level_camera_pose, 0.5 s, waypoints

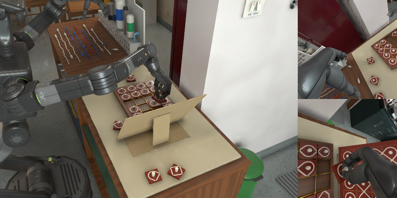R 61 777 1035, -20 96 -21, 96 15 -22, 3, tips 15 38 124, 25 57 126, 6 55 125, -10 43 56, -22 42 51. L -271 512 1348, 0 100 0, -91 0 -41, 96, tips 15 12 123, 21 -106 124, 4 -106 125, -13 -107 122, -28 -104 102. Base. Camera 926, 1 61 79, 100 -1 0
R515694509480596479596515478003t500500500i500500500m500500500r500500500l500500500 L432628587500600500409500459096t500500500i500500500m500500500r500500500l500500500 B500500500

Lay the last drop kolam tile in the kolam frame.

R515711514488599502591512460000t502515494i497488495m500495498
